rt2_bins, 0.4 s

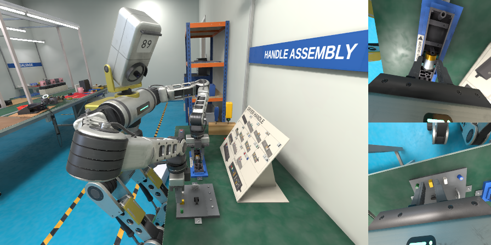R 305 -180 47, 0 0 -100, -25 97 0, 23. L 325 99 42, 0 0 -100, 97 25 0, 36. Base. Camera 466 -655 524, -25 90 -35, 97 25 -4

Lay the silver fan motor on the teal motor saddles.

0 128 128 128 128 128 128 201 128 128 130 128 128 128 160 128 128 128
